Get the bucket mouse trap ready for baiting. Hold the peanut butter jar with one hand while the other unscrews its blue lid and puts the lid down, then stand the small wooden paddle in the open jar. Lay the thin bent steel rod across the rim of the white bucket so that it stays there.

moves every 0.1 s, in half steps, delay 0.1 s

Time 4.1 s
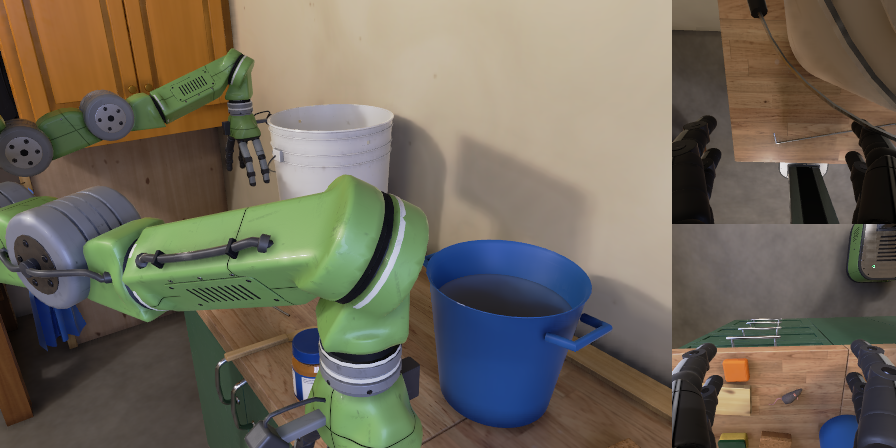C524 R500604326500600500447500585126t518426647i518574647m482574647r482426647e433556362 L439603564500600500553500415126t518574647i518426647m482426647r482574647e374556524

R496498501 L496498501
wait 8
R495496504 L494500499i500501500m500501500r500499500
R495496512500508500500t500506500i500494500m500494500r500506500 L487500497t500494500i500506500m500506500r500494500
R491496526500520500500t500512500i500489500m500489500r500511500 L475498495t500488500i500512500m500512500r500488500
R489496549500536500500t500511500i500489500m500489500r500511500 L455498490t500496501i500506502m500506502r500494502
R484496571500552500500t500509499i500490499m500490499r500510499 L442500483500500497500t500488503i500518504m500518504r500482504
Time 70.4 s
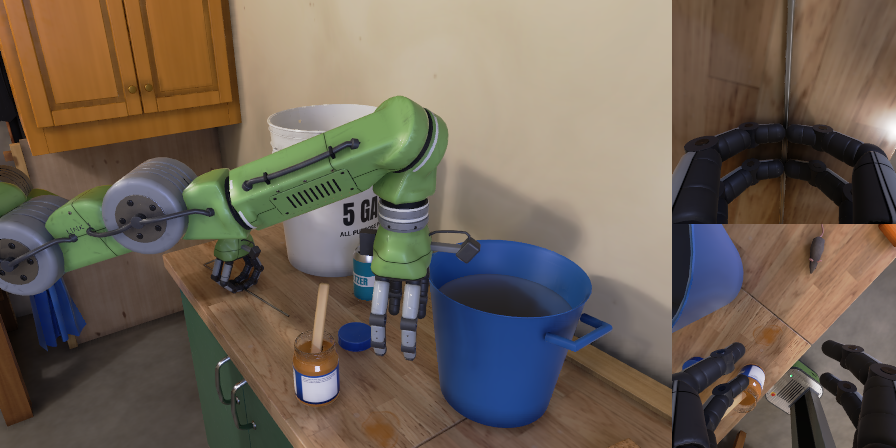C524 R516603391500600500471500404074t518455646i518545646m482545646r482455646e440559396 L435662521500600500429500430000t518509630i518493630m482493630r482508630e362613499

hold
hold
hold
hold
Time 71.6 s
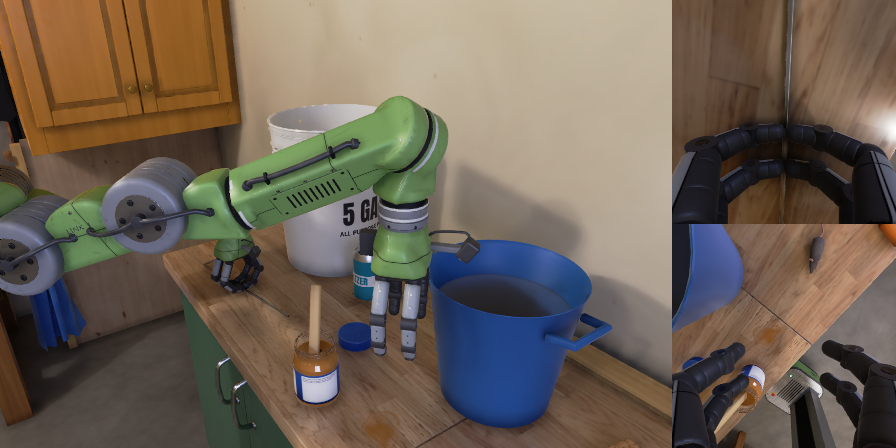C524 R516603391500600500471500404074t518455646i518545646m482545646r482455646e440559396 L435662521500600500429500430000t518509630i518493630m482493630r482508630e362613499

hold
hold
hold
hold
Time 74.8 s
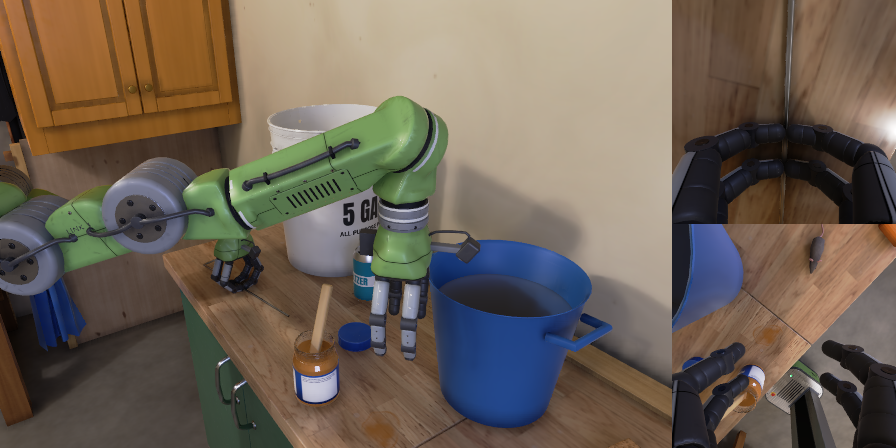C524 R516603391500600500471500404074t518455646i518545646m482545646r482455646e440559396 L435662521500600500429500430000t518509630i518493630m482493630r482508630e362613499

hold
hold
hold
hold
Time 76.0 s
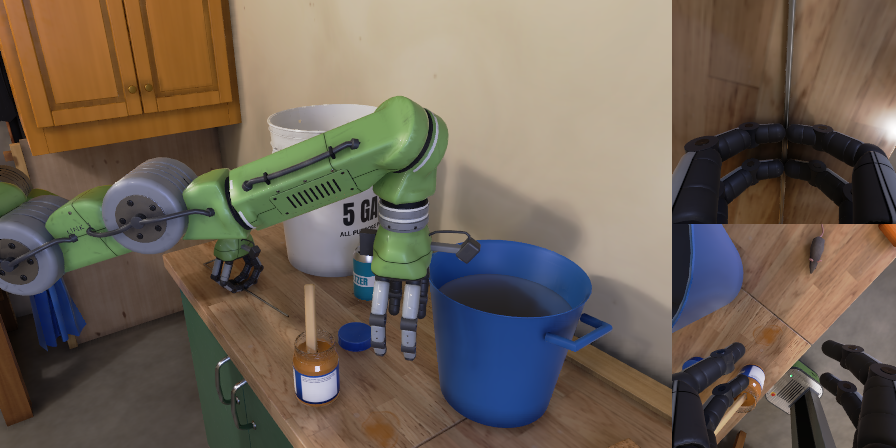C524 R516603391500600500471500404074t518455646i518545646m482545646r482455646e440559396 L435662520499600500429500430000t518509630i518493630m482493630r482508630e362613499

L495450504502502496500
L495428507504504492500
L492410512505508488500
L491394518507510484500
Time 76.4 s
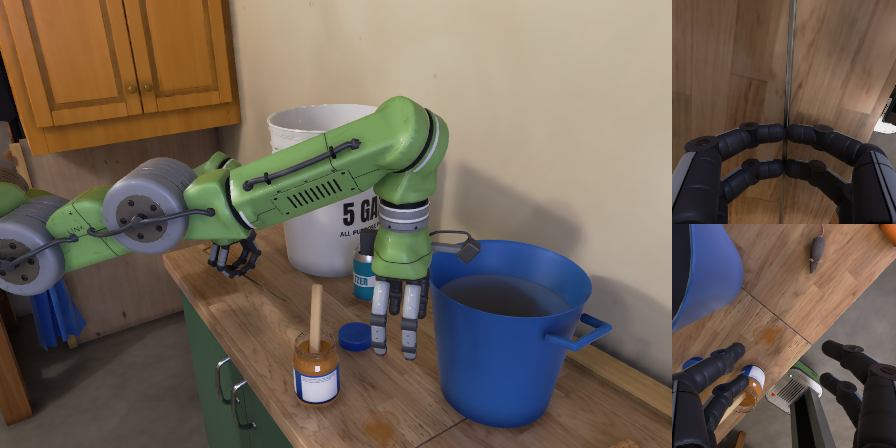C524 R516603391500600500471500404074t518455646i518545646m482545646r482455646e440558396 L435653521503600501428503431000t518509630i518493630m482493630r482508630e361611499

L490384522509512480500
L488378523510514478500
L486378524513514478500
L488376523513514478500
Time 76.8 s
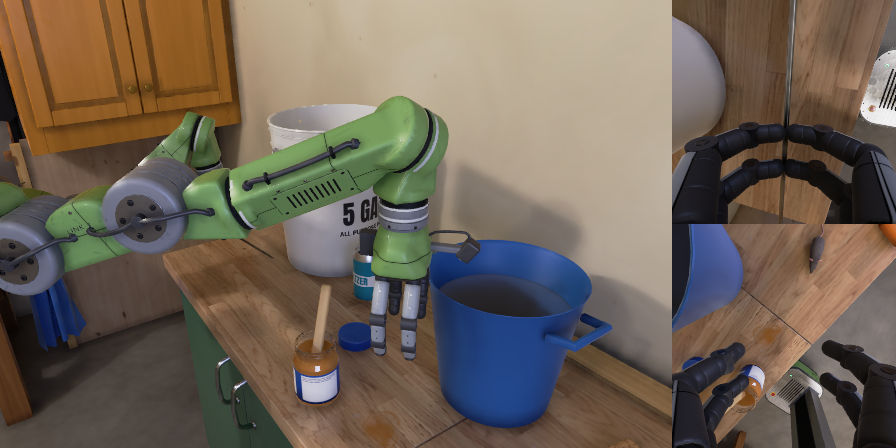C524 R516603391500600500471500404074t518455646i518545646m482545646r482455646e440558396 L433626526520598508423520439000t518509630i518493630m482493630r482508630e359606500

L488376523513514478500
L488378523515514477500
L486378524516512479500
L486378524516512479500
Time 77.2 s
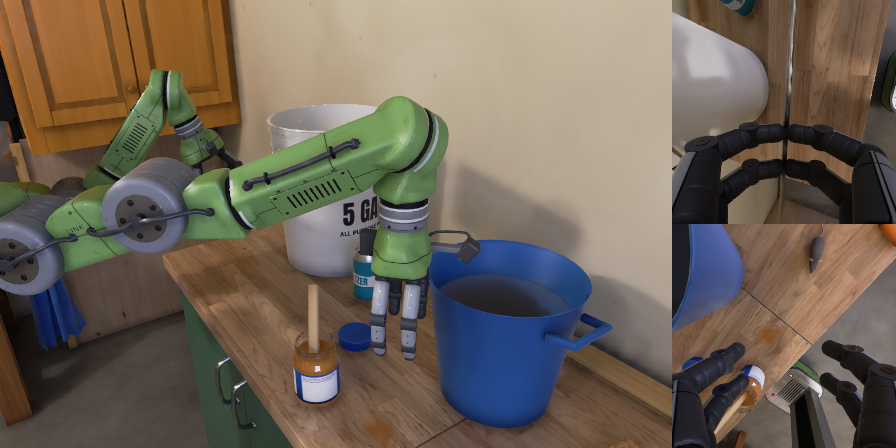C524 R516603391500600500471500404074t518455646i518545646m482545646r482455646e440558396 L432600531537592515422539451000t518509630i518493630m482493630r482508630e357597502

L491378523516512479500
L499386524515512480500
L513398528514510483500
L537416532511508485500
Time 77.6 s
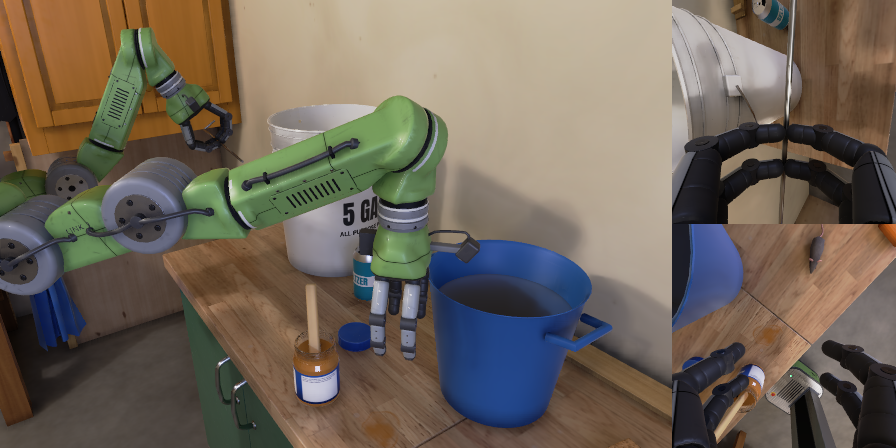C524 R516603391500600500471500404074t518455646i518545646m482545646r482455646e440558396 L432574536551583521425555463000t518509630i518493630m482493630r482508630e358586505

L561432535509506489500
L580448540506502492500
L591458541505502493500
L594468541503502495500
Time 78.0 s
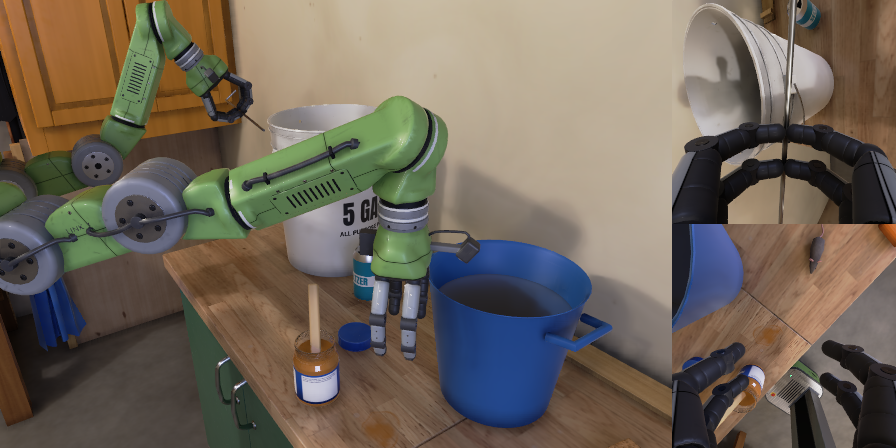C524 R516603391500600500471500404074t518455646i518545646m482545646r482455646e440559396 L447561544557579524428562469000t518509630i518493630m482492630r482508630e370577511

L596476540503502495500
L597490541
L597500541
L590506539
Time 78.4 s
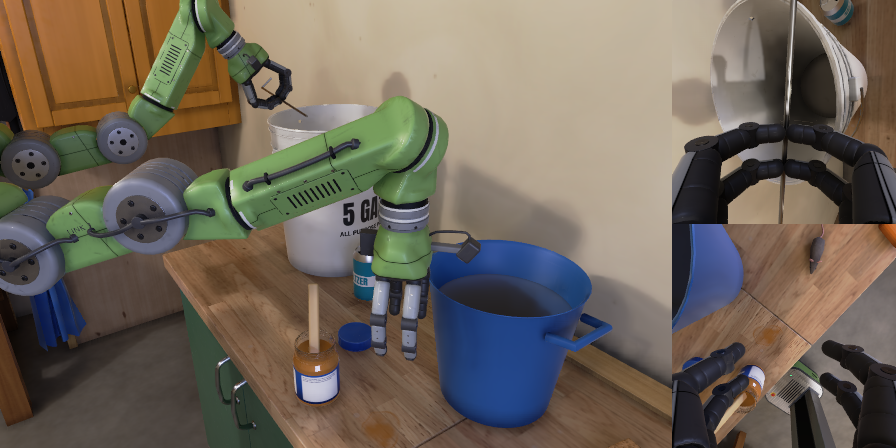C524 R516603391500600500471500404074t518455646i518545646m482545646r482455646e440559396 L468557553558578524428563470000t518509630i518493630m482492630r482508630e383567516

L578508534
L555510525
L532506513
L512502505
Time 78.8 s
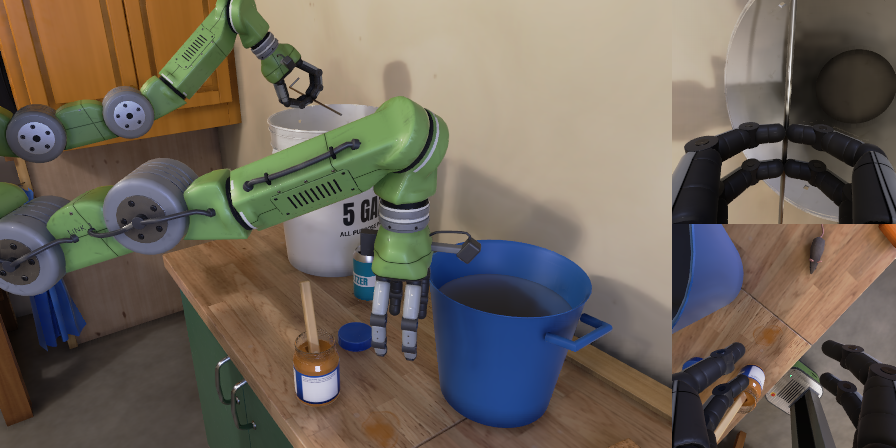C524 R516603391500600500471500404074t518455646i518545646m482545646r482455646e440559396 L484559560558578524428563471000t518509630i518493630m482492630r482508630e388554518

Le486476493
L494502499
hold
hold
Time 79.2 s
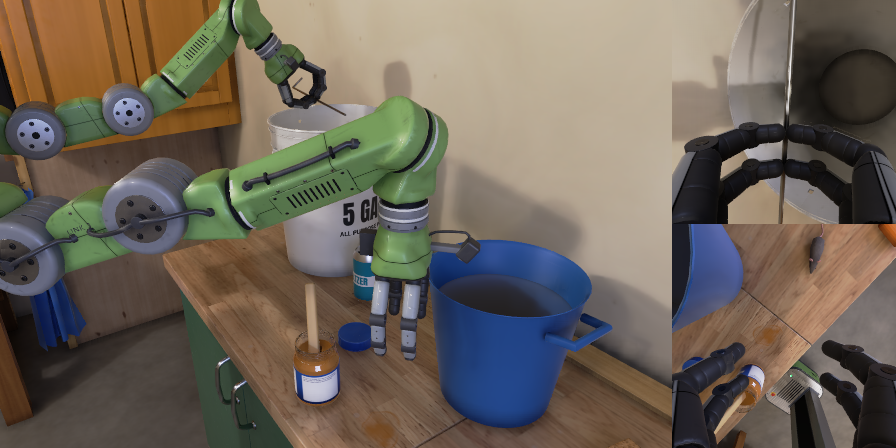C524 R516603391500600500471500404074t518455646i518545646m482545646r482455646e440559396 L485559560559577524429564471000t518509630i518493630m482492630r482508630e388552518

hold
hold
hold
hold
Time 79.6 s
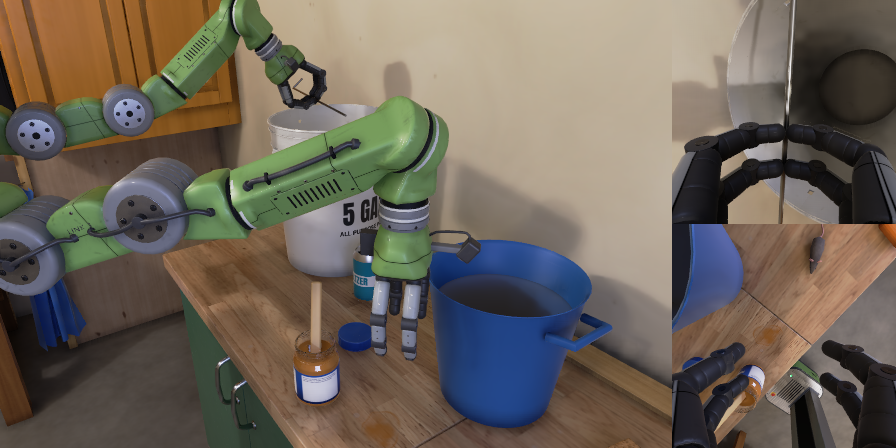C524 R516603391500600500471500404074t518455646i518545646m482545646r482455646e440559396 L485559560559577524429564471000t518509630i518493630m482492630r482508630e388553518

hold
hold
hold
hold
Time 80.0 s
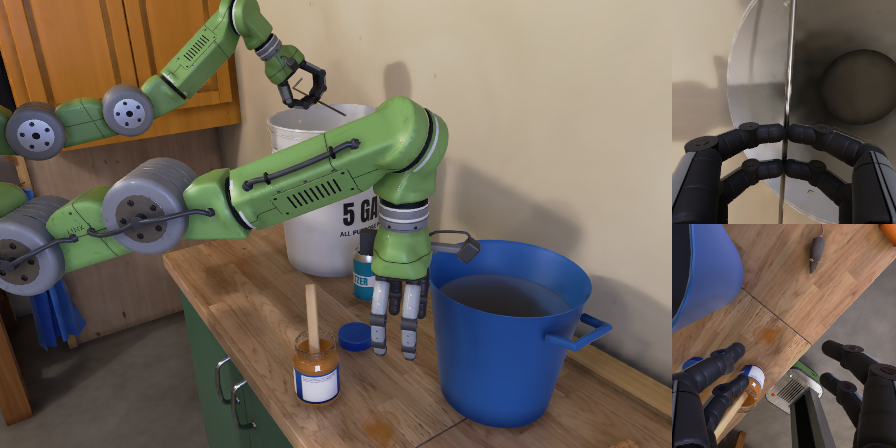C524 R516603391500600500471500404074t518455646i518545646m482545646r482455646e440559396 L485559560559577524429564471000t518509630i518493630m482492630r482508630e388553518

hold
hold
hold
hold
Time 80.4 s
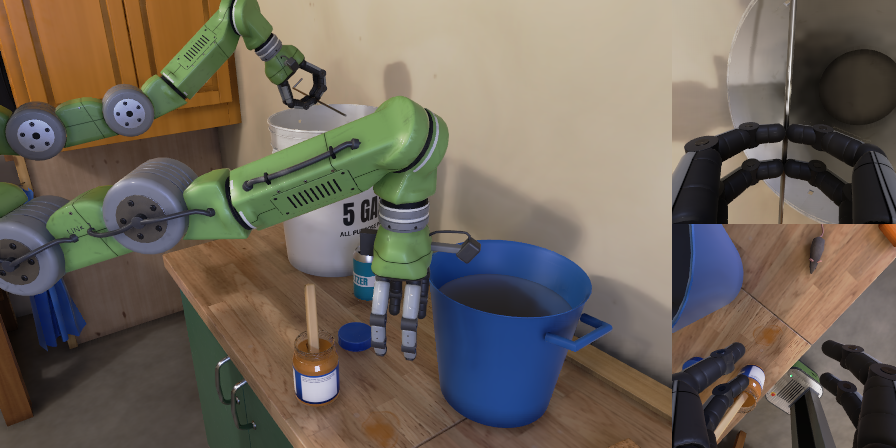C524 R516603391500600500471500404074t518455646i518545646m482545646r482455646e440559396 L485559560559577524429564471000t518509630i518493630m482492630r482508630e388553518

hold
hold
hold
hold
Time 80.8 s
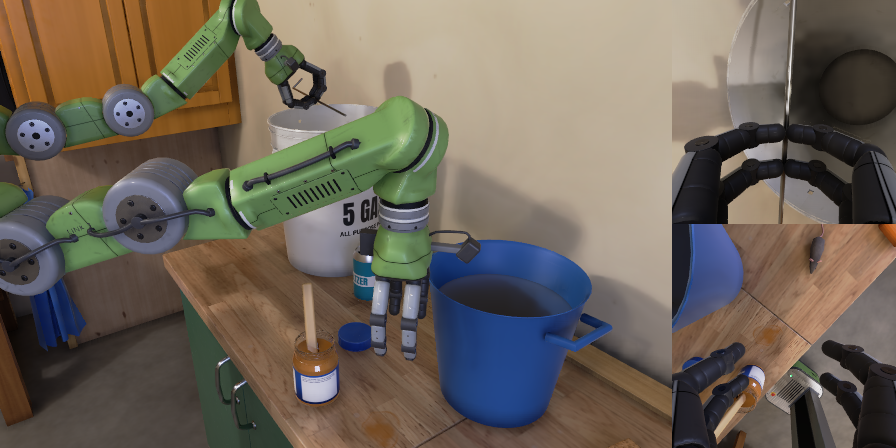C524 R516603391500600500471500404074t518455646i518545646m482545646r482455646e440559396 L485559560559577524429564471000t518509630i518493630m482492630r482508630e388553518

hold
hold
hold
hold
